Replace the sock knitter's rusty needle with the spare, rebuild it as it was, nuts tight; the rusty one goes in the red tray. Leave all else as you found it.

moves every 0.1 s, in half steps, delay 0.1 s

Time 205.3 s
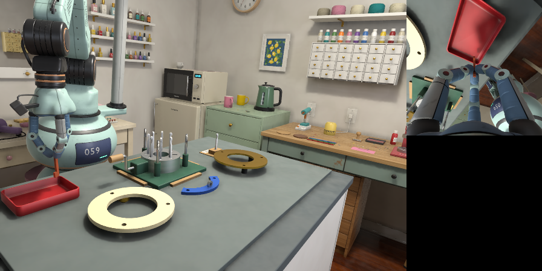C514 R417557408500600500426500567004t500490646i509505647m492505646e401437472

R501530498
R500522500
R498512499
R496506489507498499500
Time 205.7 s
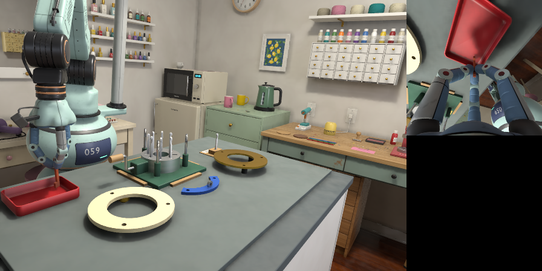C514 R417562408500600500426500567004t500490646i509505647m492505646e402440469

R496502476515498496500
R494502469518500495500
R492504470520500496500
R493508472520500496500
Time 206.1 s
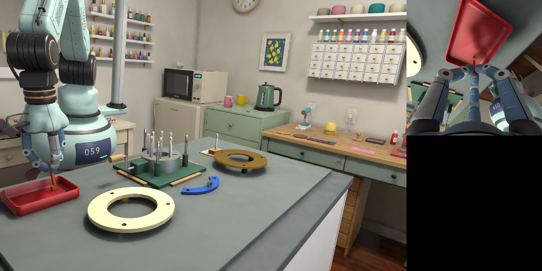C514 R416563403502599511426494566004t500490646i509505647m492505646e401445463

R493510472520500496500
R495512473520500496500
R495516473520500496500
R496520476520500496500
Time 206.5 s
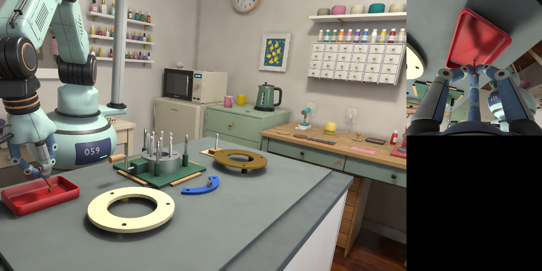C514 R415565397505596526425487565002t500490646i508506646m493505645e400454453

R495522478520500496500
R494524480520500496500
R495524482518500495500
R496528485518500495500
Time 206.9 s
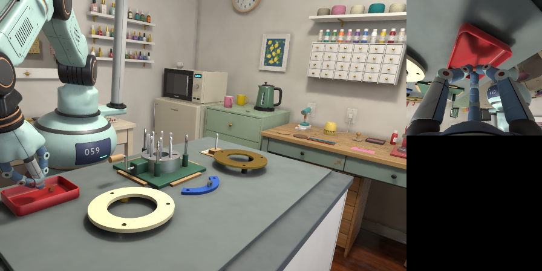C514 R414569393508591540425479562002t500490646i508506646m494504645e398467444

R497526488517500497500
R499516493512500499500
hold
R500500500t500500501i501498500m497501502
